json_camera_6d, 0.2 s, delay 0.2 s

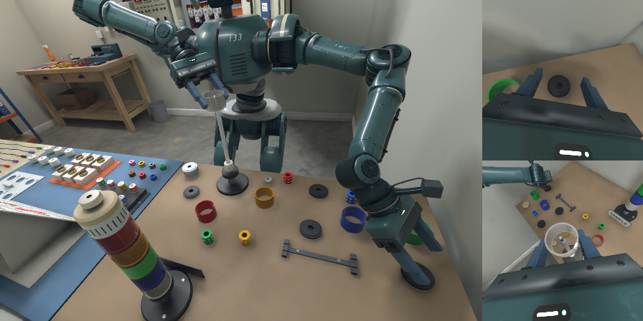R -70 -158 559, 57 82 -9, -75 48 -45, 55. L 351 189 410, 59 80 -7, -72 49 -49, 74. Base. Camera 500, -13 -79 -60
{"right": {"position": [-0.070, -0.158, 0.559], "rotation": [0.328, -0.321, -0.888, -0.755, 0.476, -0.451], "gripper": 0.055}, "left": {"position": [0.351, 0.189, 0.410], "rotation": [0.355, -0.342, -0.870, -0.721, 0.492, -0.488], "gripper": 0.074}, "base": [0.000, 0.000, 0.000]}

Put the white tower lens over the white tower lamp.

{"right": {"position": [-0.057, -0.079, 0.619], "rotation": [0.327, -0.320, -0.889, -0.756, 0.477, -0.449], "gripper": 0.051}, "left": {"position": [0.351, 0.189, 0.410], "rotation": [0.356, -0.342, -0.870, -0.721, 0.492, -0.488], "gripper": 0.074}, "base": [0.000, 0.000, 0.000]}
